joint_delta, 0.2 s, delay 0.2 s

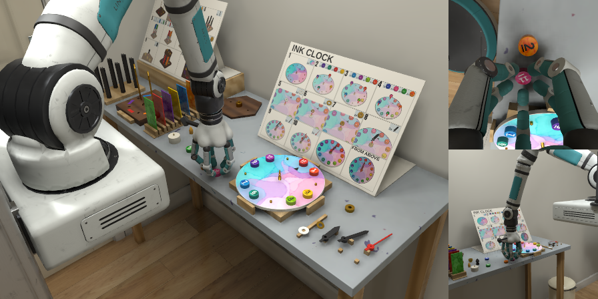R joints -28 52 109 0 19 68, 473 222 25, -1 -1 -100, 76 -64 0, 30, tips 0 -23 147, 22 -7 146, 13 19 146, -14 19 147, -22 -7 147. Torso joints 812. Base. Camera -62 -584 721, 48 68 -55, 79 -61 -7

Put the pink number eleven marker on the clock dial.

R501515493500491499501t500500500i500500500m500500500r501499500l500500500
